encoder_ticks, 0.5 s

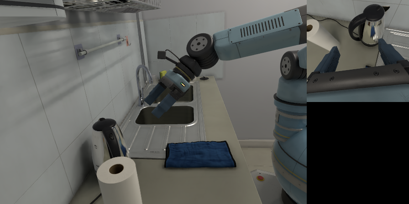R joints -112 62 -86 111 109 43 117, 592 617 259, 56 53 -64, 69 -73 0, 94. Camera 294 1105 503, 48 -79 -37, -87 -48 -11
777,2752,1066,3309,3285,2540,3385,94

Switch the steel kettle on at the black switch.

done
